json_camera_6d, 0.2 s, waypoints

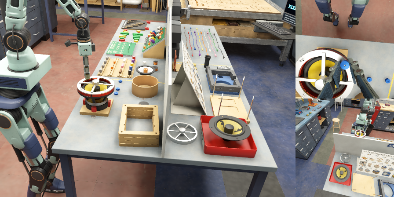R -322 -130 1440, -4 85 53, -28 -52 81, 23. Base. Camera 831, 4 -85 -53
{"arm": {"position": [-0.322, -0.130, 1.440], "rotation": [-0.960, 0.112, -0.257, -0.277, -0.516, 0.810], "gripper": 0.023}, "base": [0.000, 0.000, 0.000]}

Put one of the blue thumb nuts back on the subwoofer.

{"arm": {"position": [-0.322, -0.130, 1.440], "rotation": [-0.957, 0.122, -0.264, -0.289, -0.519, 0.804], "gripper": 0.033}, "base": [0.000, 0.000, 0.000]}
